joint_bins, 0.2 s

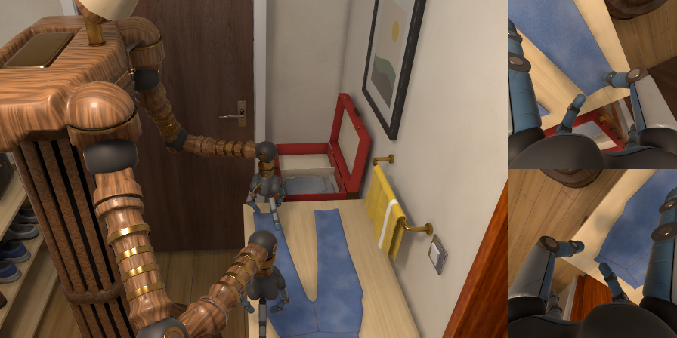R joints 75 62 -121 125 49 -84 64, 446 -266 182, 0 -1 -100, 100 -7 0, 48, tips 0 -34 179, 142 0 162, 0 33 178, -140 0 163. L joints 87 30 -108 115 29 -102 44, 498 261 144, 0 1 -100, -97 -24 -1, 49, tips 0 34 179, 144 0 160, 0 -34 178, -146 0 158. Torso joints 549. Base. Camera 381 -1128 1341, 4 81 -58, 100 -5 -1

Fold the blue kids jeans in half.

125 126 128 122 128 129 126 65 128 128 128 129 128 128 128 128 128 127 128 127 130 130 124 129 130 131 124 64 128 128 128 128 128 128 128 128 128 128 128 128 128 128 128 128
